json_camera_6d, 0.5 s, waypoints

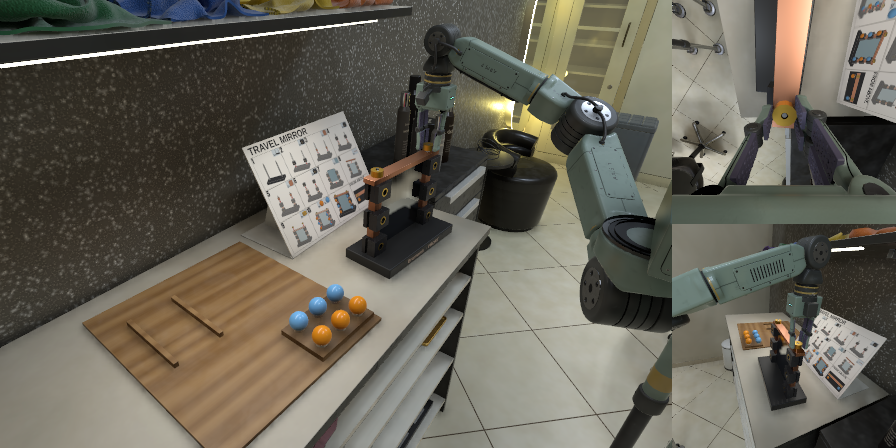R 242 -211 1105, -1 87 50, -79 -31 52, 27. Base. Camera 625, 1 -87 -50
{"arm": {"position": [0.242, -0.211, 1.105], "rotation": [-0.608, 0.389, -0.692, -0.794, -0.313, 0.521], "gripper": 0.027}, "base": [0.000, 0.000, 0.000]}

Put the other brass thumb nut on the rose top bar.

{"arm": {"position": [0.241, -0.210, 1.106], "rotation": [-0.985, -0.092, 0.147, 0.173, -0.495, 0.852], "gripper": 0.016}, "base": [0.000, 0.000, 0.000]}
